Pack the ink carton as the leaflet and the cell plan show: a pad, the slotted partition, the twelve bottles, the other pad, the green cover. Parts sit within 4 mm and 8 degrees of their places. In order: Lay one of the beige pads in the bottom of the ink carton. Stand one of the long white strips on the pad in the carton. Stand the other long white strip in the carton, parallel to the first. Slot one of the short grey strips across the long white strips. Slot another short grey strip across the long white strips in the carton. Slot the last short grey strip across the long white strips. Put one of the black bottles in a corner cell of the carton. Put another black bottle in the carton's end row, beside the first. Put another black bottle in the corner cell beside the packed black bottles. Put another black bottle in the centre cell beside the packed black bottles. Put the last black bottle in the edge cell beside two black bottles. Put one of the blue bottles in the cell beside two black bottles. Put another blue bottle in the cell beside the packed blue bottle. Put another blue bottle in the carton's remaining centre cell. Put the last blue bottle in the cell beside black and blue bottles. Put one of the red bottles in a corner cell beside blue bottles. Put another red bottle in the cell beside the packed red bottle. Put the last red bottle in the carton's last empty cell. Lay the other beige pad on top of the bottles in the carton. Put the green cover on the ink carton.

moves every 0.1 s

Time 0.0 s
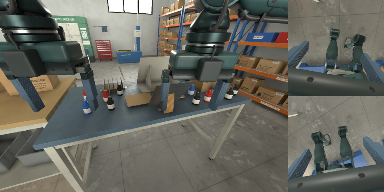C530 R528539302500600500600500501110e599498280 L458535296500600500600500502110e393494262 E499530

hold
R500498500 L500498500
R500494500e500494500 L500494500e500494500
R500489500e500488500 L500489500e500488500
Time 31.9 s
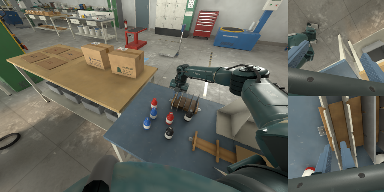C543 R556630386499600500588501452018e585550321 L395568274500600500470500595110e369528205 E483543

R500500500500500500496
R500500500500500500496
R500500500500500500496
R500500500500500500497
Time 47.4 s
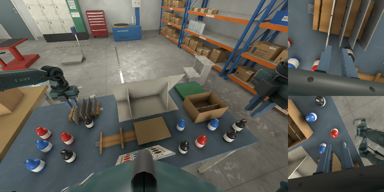C543 R588568303500600501500501400016e634534247 L400615350500600499597500525020e383535282 E500543

R499500500499500500500
hold
R500500500
L499501501
L493508507
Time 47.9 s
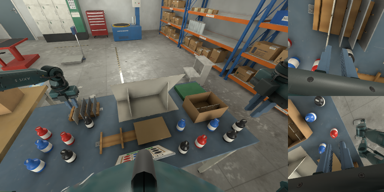C543 R588568303500600500500500400016e634534247 L400615350500600499597500526020e383535282 E500543

L486515513
L482520515500499500500
L483521514
L489520509
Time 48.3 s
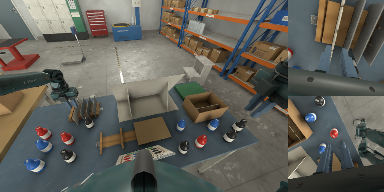C543 R588568303500600500500500400016e634534247 L394621355500600499596500526020e387540287 E500543

L495518504
L499517501
L499515500
L500510500
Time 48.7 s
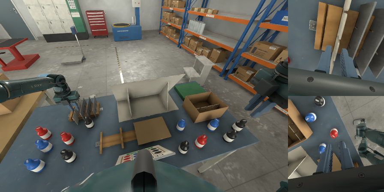C543 R588568304500600500500500400016e634534247 L392629357500600499597500526020e390544289 E500543

hold
hold
L500500500500500500496
hold
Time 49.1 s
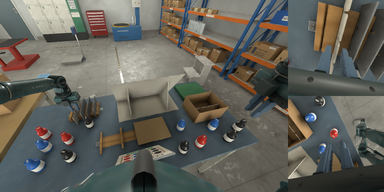C543 R588568304500600500500500400016e634534247 L392630357500600500596500526020e390545289 E500543

L500500500
L500500500500500500496
hold
L500500500500500500497
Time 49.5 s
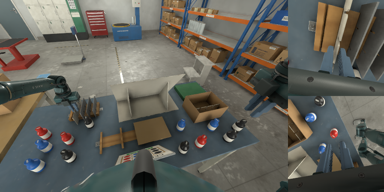C543 R588568304500600500500500400016e634534247 L392630357500600500596500526009e390545289 E500543

hold
L500500500500500500497
hold
L500500500500500500497
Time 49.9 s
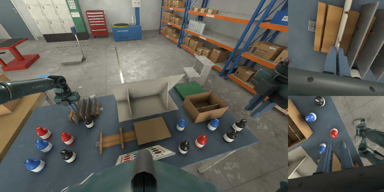C543 R588568304500600500500500400016e634534247 L392630357500600500596500526002e390545289 E500543

hold
hold
L500500500500500500505
hold
hold
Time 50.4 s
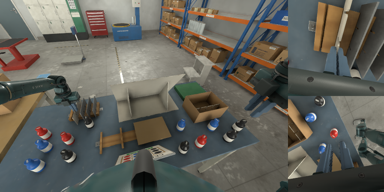C543 R588568304500600500500500400016e634534247 L392630357500600500596500526002e390545289 E500543

hold
hold
L500491500
L500481500
L500472500
